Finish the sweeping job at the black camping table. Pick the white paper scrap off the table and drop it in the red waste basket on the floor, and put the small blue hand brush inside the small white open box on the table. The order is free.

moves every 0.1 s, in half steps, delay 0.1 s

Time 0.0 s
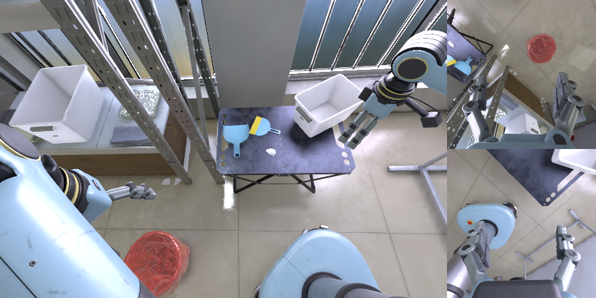C562 R578628327500600499574500567104e634567270 L443591265500600500426500432104e494558210

hold
E502490
E505465
E510432
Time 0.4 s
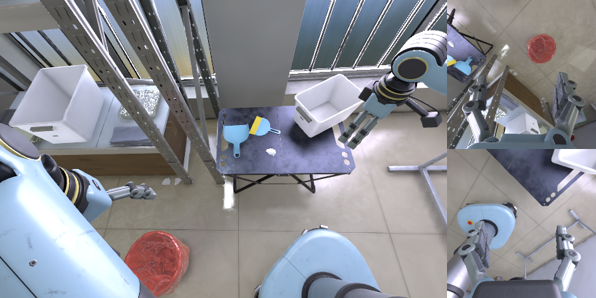C562 R578628327500600499574500567104e634567270 L443591265500600500426500432104e494558210

E514406
E515397
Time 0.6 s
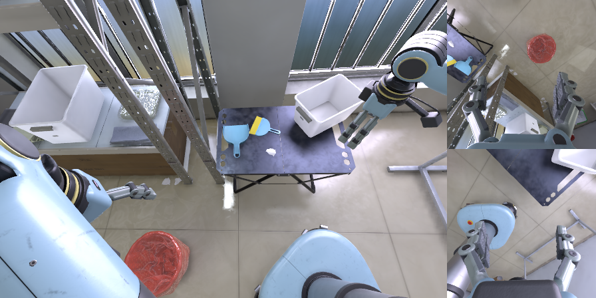C562 R578628327500600499574500567104e634567270 L443591265500600500426500432104e494558210

E514410
E509441
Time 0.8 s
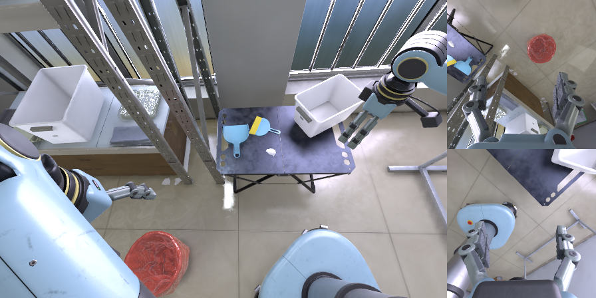C562 R578628327500600499574500567104e634567270 L443591265500600500426500432104e494558210

hold
hold
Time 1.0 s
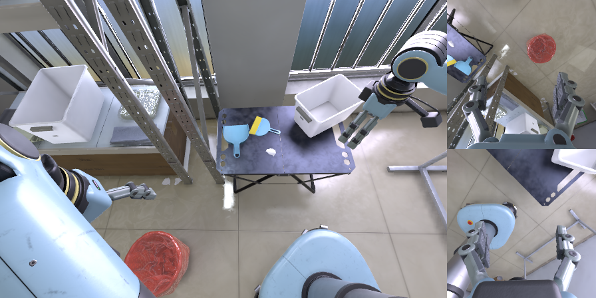C562 R578628327500600499574500567104e634567270 L443591265500600500426500432104e494558210

hold
hold
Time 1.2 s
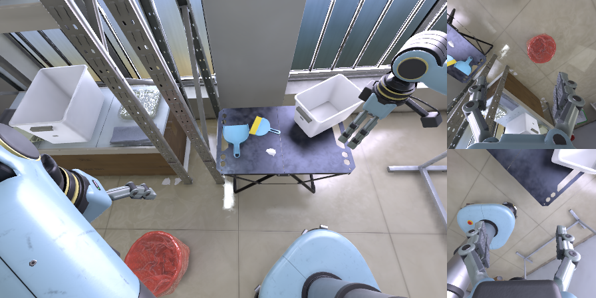C562 R578628327500600499574500567104e634567270 L443591265500600500426500432104e494558210

hold
hold
R489494509502502501497 L513506517504496498493
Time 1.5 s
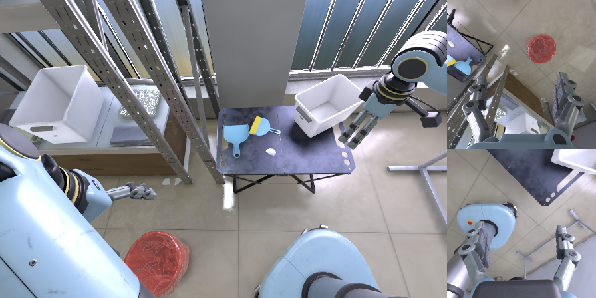C562 R578628327500600499574500567104e634567270 L443591265500600500426500432104e494558210

R476490520503502502491 L525516533506490495480
R462484532504504505500 L538526553511486491500
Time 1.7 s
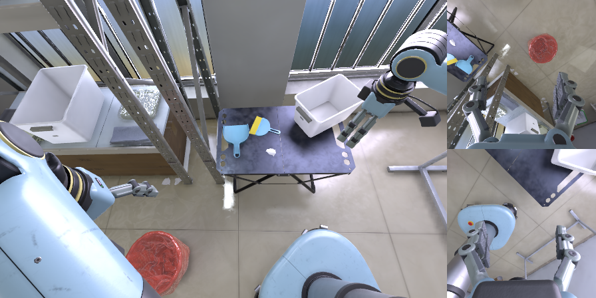C562 R576627328499600500574500567100e633567271 L445592267501600501428502431102e495558210

R455480539504506505493 L548530567515482489469
R447476546505506506500 L556534576518476489500
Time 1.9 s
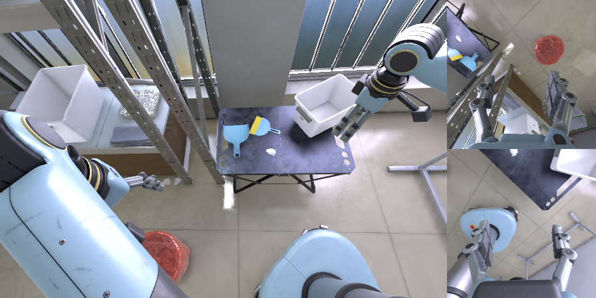C562 R572626331498600501575501566093e630568273 L449595273505600506432507427079e497558213

R442476549505506506493 L560536581521472485487
R441474551507508507500 L554532569516470477500
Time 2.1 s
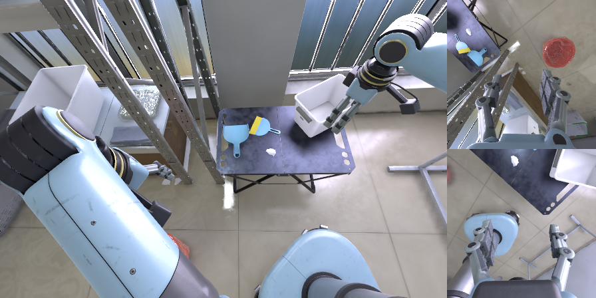C562 R566624336496600503577501564087e625568276 L455599281508599512439515422065e500558215

R441474551508508506493 L541524552510470470500
R439474550508508506500 L529516536506470465500
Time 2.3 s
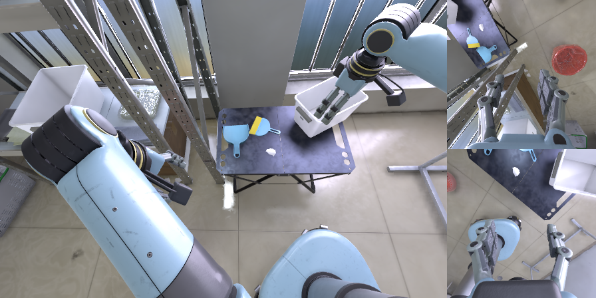C562 R560621342494600506579502562081e619568279 L461602288515597518450524417060e503558217

R439474550505506506491 L523510526503470462500
R441474551507508507500 L521508522499470460500
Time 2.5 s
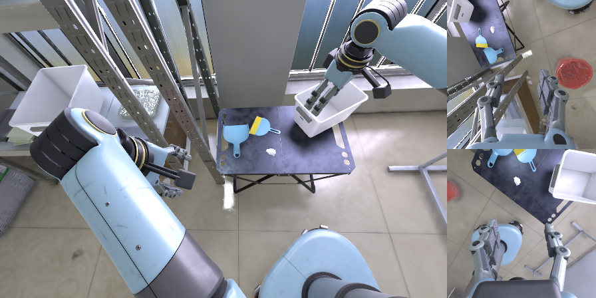C562 R554618347492599508580502560074e613567283 L463604291525594522463530412060e501556219

R441474551507508507490 L519506521499470460500
R442474549505508506500 L516506519499470460500
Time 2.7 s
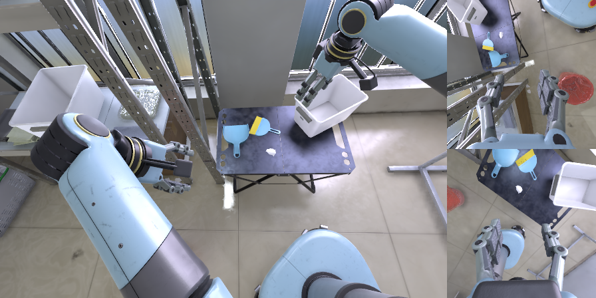C562 R547616353490599510582502557066e608566286 L466605294536590524477534409060e497555219

R442474549502508504500 L515504516499470460500
R447476543495506496500 L513504517499470460500
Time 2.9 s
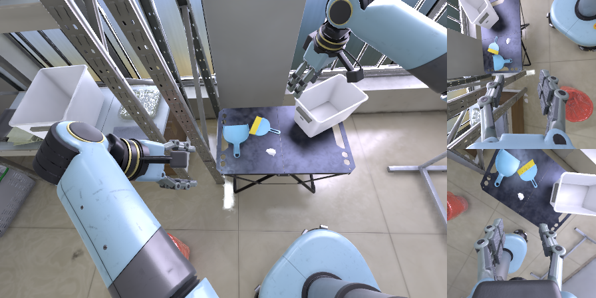C562 R541613358488599512583503555060e602564290 L468605296546584528492535407060e494553220

R455478539489502487500 L511504515498470462500
R468484526486500485500 L509502511499474467500
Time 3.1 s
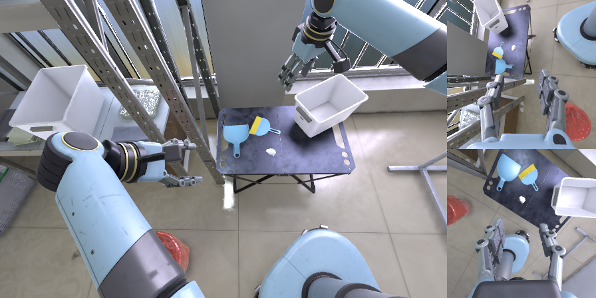C562 R536611362491599509584503554060e595561295 L469606298554577533507535406060e491552220

R481490516487500488500 L509502509500480473500
R493492507490500490500 L507500507500486480500
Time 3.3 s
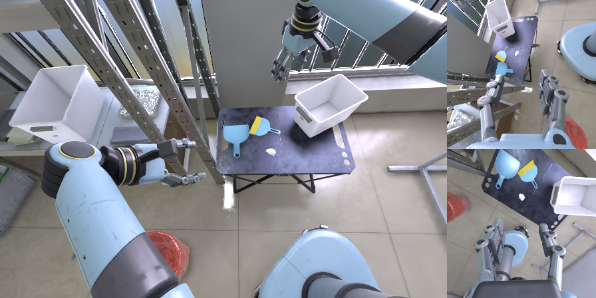C562 R533610365497600504584501554060e587555301 L470606299559571537519533407060e488551220

R495494504494500495500 L504498505499490487500
hold
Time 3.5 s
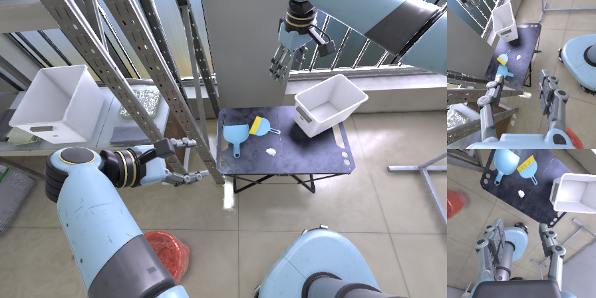C562 R532609366500600500584500554060e584552304 L471606300562567540526531408060e487550220

hold
hold
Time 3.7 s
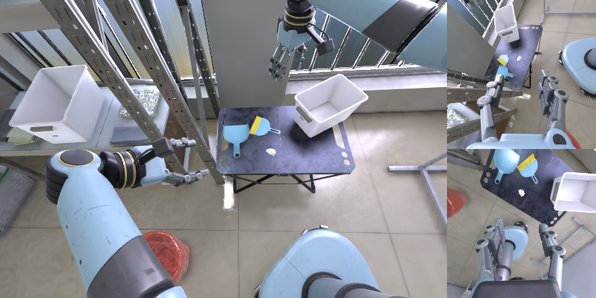C562 R531609366500600500584500554060e583551305 L471606300563567541527530409060e487550220

L501500498
R500502500 L501504498
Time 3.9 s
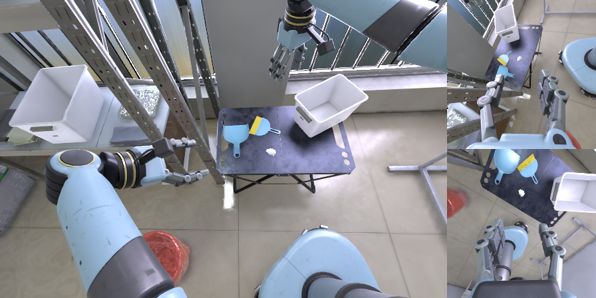C562 R532609366500600500584500554060e583551305 L471606300562567541527530409060e487550220

R500510500e499510502 L500510500e500510500
R500518500e499520502 L500516500e499520502
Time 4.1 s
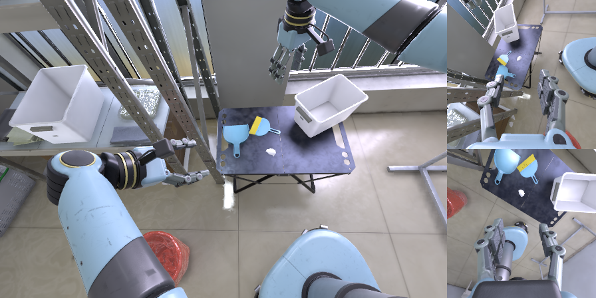C562 R532609366500600500584500554060e583551305 L471607300562567541527530409060e487550220

R501526498e500528500 L501524498e500530500
R501530498e500534500 L501530498e500534500
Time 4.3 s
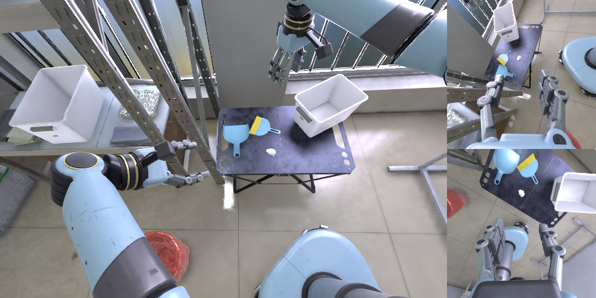C562 R532612366500600500584500554060e583553305 L471609300562567541527530409060e487552220

R501536498e500540500 L501538498e500540500
R500544500e499544502 L500544500e499542502
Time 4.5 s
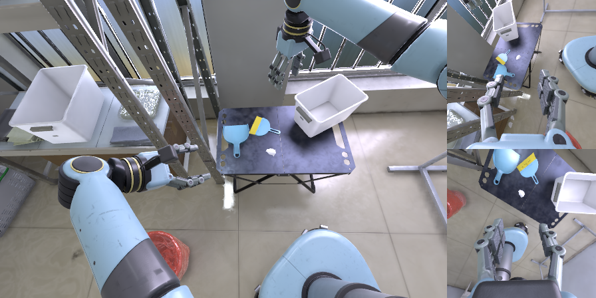C562 R532616366500600500584500554060e583556305 L471613300563567541527530409060e487555220

R502550501e497544500 L500550500e498542503
R503548500e499544502 L500548500e498542503
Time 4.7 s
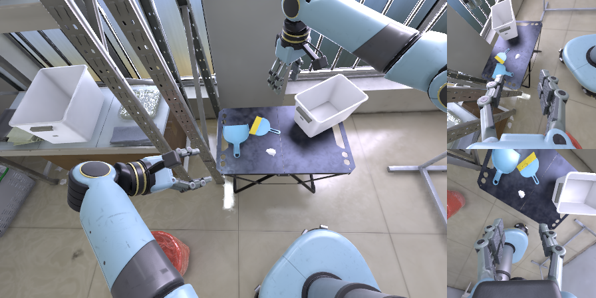C562 R532621366500600500584500554060e583561305 L471618300563567541527530409060e487560220

R501544498e498544499 L501544498e499542502
R500538500500500500500e497542500 L501538498e500544500
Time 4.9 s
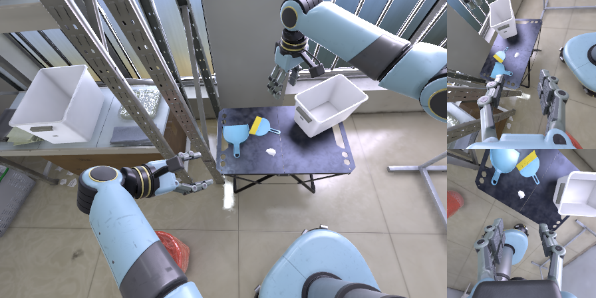C562 R532626366500600500584500554060e583565305 L471623300563567541527530409060e487564220

R500538500e497542500 L501538498e500544500
R500540500e500544500 L500540500e500544500
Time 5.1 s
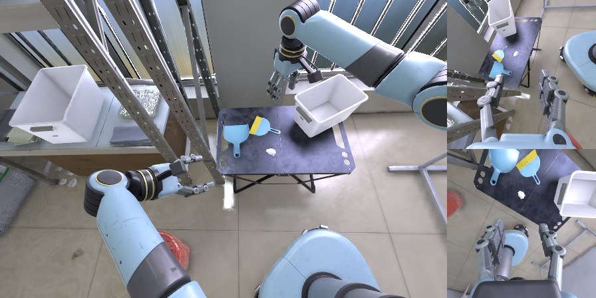C562 R532630366500600500584500554060e583570305 L471627300563567541527530409060e487568220

R501540498e500546500 L500540500e500546500
R501540498e500546500 L500540500e500546500
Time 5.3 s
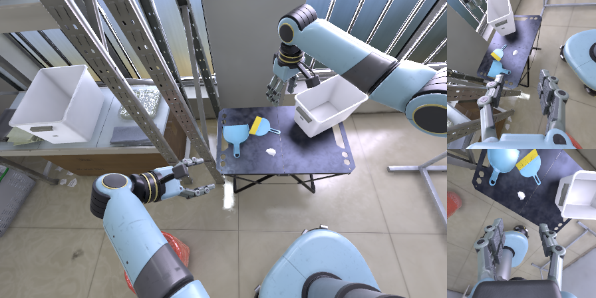C562 R532634366500600500584500554060e583574305 L471632300562567541527530409060e487573220

R501540498e500544500 L501540498e500546500
R501540498e499544502 L503540500e500544500
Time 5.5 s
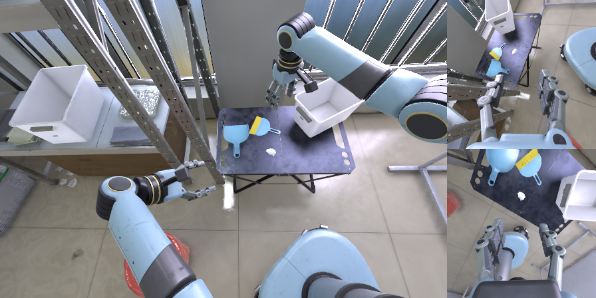C562 R532639366500600500584500554060e583579305 L471636300562567541527530409060e487578220

R500538500e499544502 L501538498e500544500
R500538500e499544502 L500538500e500544500
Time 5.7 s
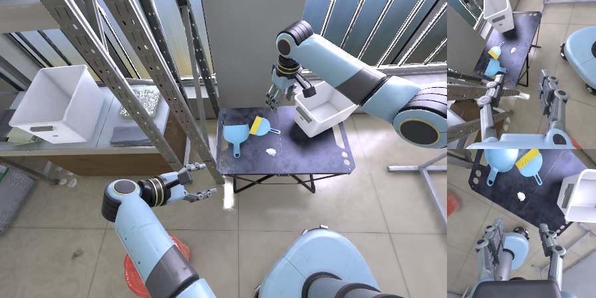C562 R532643365500600500584500554060e583584305 L471640300563567541527530409060e487582219

R500538500e499544502 L500540500e500546500
R501540498e500546500 L500540500e500546500
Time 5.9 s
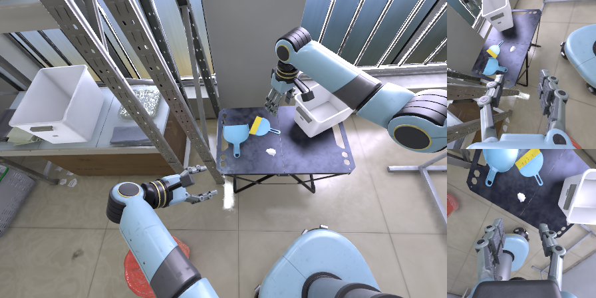C562 R532647366500600500584500554060e583588305 L471644300562567541527530409060e487587219

R501540498e499546502 L501540498e500546500
R501540498e499544502 L501540498e500546500
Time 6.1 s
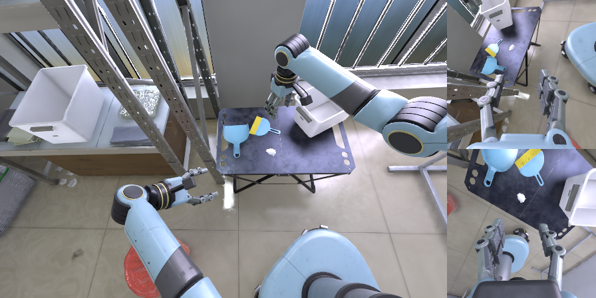C562 R532651365500600500584500554060e583593305 L471649300562567541527530409060e487592219

R500540500e499544502 L501540498500500497500e500544500
R500540500e499546502 L500540500e499546502
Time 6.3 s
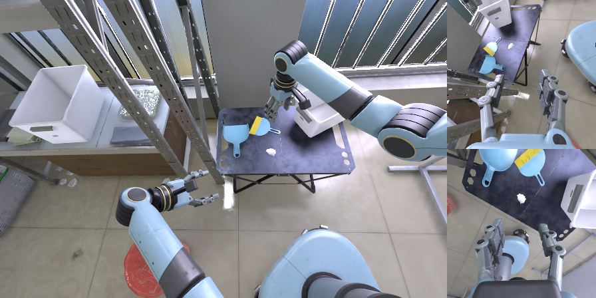C562 R532656365500600500584500554060e583597305 L471653300563567541527530409060e487597219

R500540500e499548502 L500540500500500500500e500550500
R501540498e499548502 L500540500e503552500
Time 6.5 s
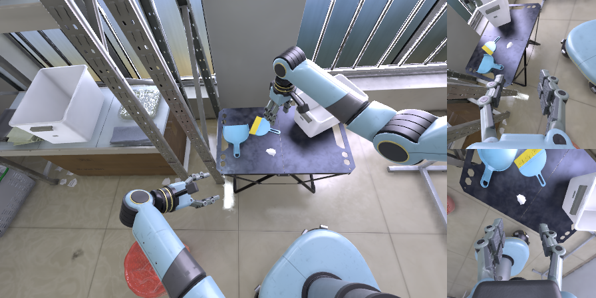C562 R532660365500600500584500554060e583602305 L471657300563566540527530409060e487601219

R501544498e499548502 L501544498e501550498
R501544498e499546502 L500542500e500548500
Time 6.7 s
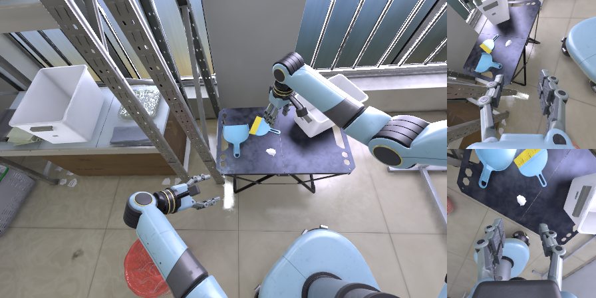C562 R532664365500600500584500554060e583607305 L471662300563566540527530409060e487607219

R500540500e499546502 L500540500e501548498
R500540500501500498500e499546502 L500540500e500548500
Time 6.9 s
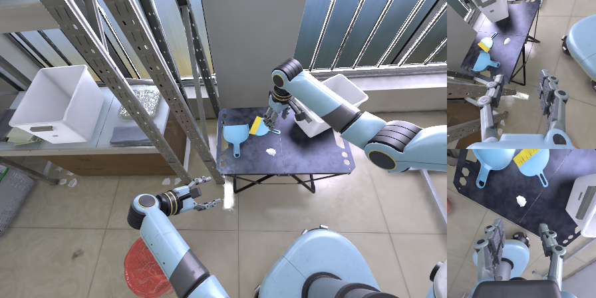C562 R532669365500600499584500554060e584612305 L471666300563566540527530409060e487612219

R500540500e499546502 L501540498e501550498
R500542500e499548502 L500540500e501550498
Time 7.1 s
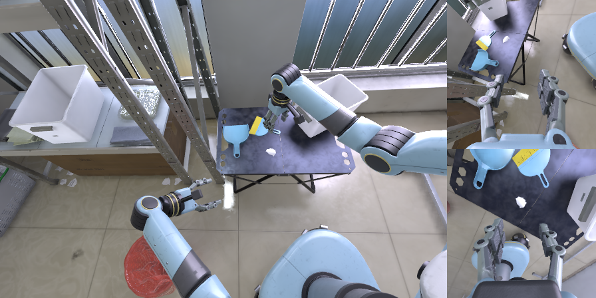C562 R532673365501600500584500554060e584617305 L471671300563566540527530409060e487617219

R500540500e500548503 L501542498e500550500
R501540498e500548503 L500542500e500550500
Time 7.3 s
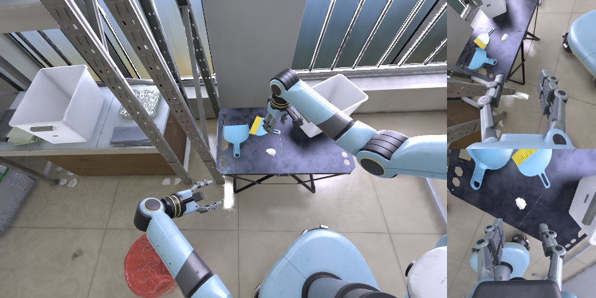C562 R532678365501600500584500554060e583622305 L471675300563566540527530409060e488622219

R501538498e500548503 L500540500e500550500
R500540500e500548503 L500540500e500550500
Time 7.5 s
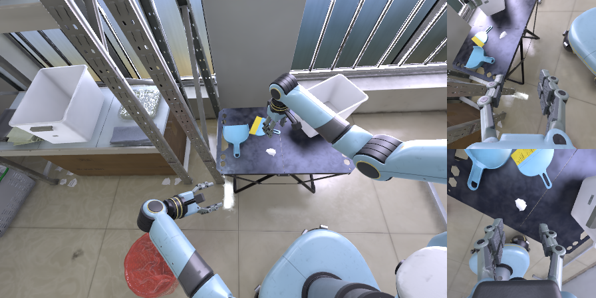C562 R532682365501600500584500554060e583627305 L471679300563566540527530409060e488627219

R500542500e500548503 L500540500e501550498
R500542500e500548503 L500542500e501550498
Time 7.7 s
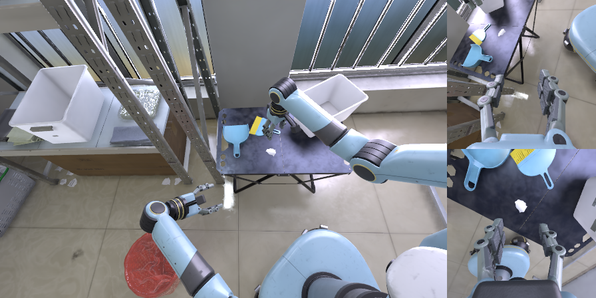C562 R532686365501600500584500554060e584632305 L471684300563566540527530409060e488632219

R500540500e500548503 L500540500e501550498
R500540500e500548503 L500540500e501550498
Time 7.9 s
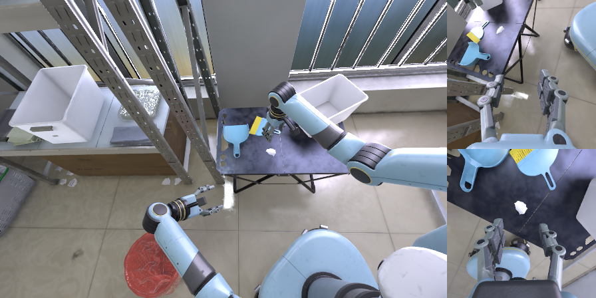C562 R532691366501600500584500554060e584638305 L471688300563566540527530409060e488638219

R500538500e500548503 L500538500e501550498
R500534500e500548503 L502534501e501550498
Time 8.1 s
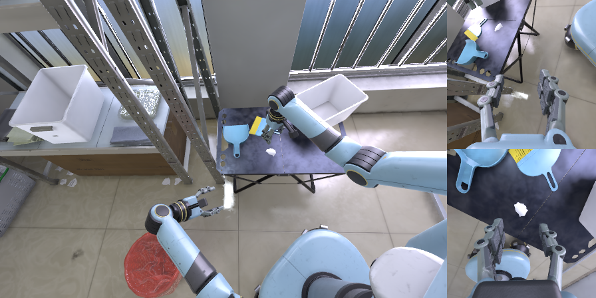C562 R532695366501600500584500554060e584643305 L471692300563566541527530409060e488643219

R500526500e502546504 L502526501e503550500
R500518500e500534503 L500518500e501536498
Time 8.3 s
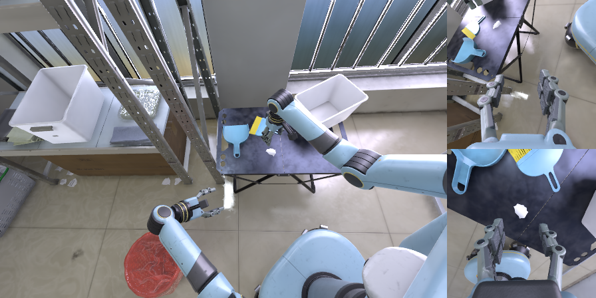C562 R532698366501600500584500554060e584648306 L471696300563566540527530409060e488648219

R498510499e500518503 L500510500e500520500
hold
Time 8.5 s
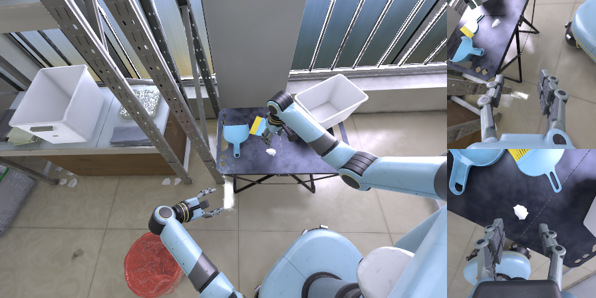C562 R532700366500600500584500554060e584652306 L471697300563566541527530409060e488653218

hold
R500502500 L500502500
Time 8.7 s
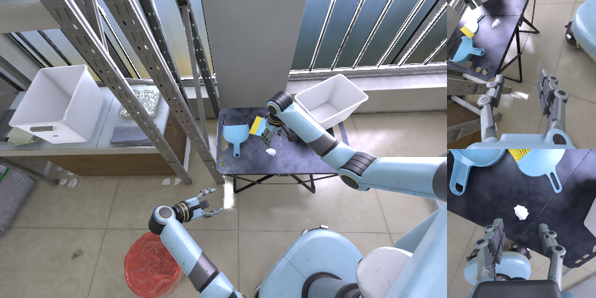C562 R532700366500600500584500554060e584653306 L471697300563566541527530409060e488653219

hold
hold
